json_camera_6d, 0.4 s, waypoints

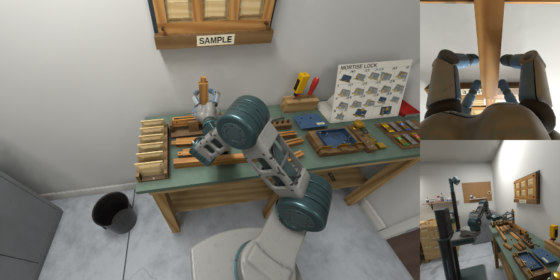R -27 -188 827, -16 -73 66, -70 -39 -60, 66, tips 0 -44 156, 41 0 157, 0 42 156, -43 0 157. Base. Head -9 49. Camera 655, 0 -66 -75
{"arm": {"position": [-0.027, -0.188, 0.827], "rotation": [-0.698, 0.557, 0.451, -0.698, -0.388, -0.602], "gripper": 0.066, "thumb": [0.000, -0.044, 0.156], "index": [0.041, 0.000, 0.157], "middle": [0.000, 0.042, 0.156], "ring": [-0.043, 0.000, 0.157]}, "base": [0.000, 0.000, 0.000], "head": [-0.149, 0.848]}

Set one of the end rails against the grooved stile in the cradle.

{"arm": {"position": [-0.025, -0.178, 0.818], "rotation": [-0.698, 0.557, 0.450, -0.698, -0.389, -0.601], "gripper": 0.075, "thumb": [0.000, -0.048, 0.157], "index": [0.046, 0.000, 0.158], "middle": [0.000, 0.047, 0.158], "ring": [-0.046, 0.000, 0.158]}, "base": [0.000, 0.000, 0.000], "head": [-0.150, 0.848]}
